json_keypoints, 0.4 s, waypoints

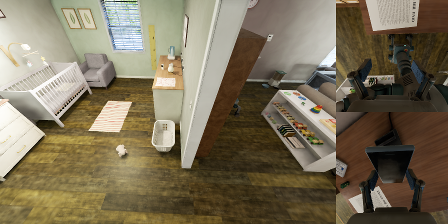R 726 -111 159, 31 6 -95, -32 -93 -16, 71. L 347 163 288, 0 0 -100, 0 -100 0, 96. Base. Camera 1192 2310 1233, 7 -72 -69, -99 -11 1
{"right": {"points": [688.9, -117.3, 272.9, 740.8, -68.0, 166.3, 711.7, -153.3, 151.8]}, "left": {"points": [347.5, 162.9, 408.0, 347.2, 104.6, 288.1, 347.2, 220.6, 287.8]}, "base": [0.0, 0.0, 0.000]}

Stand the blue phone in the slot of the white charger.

{"right": {"points": [704.1, -110.4, 258.9, 785.7, -67.1, 172.1, 776.6, -147.5, 161.8]}, "left": {"points": [347.6, 162.5, 407.8, 347.4, 104.3, 288.0, 347.4, 220.3, 287.7]}}
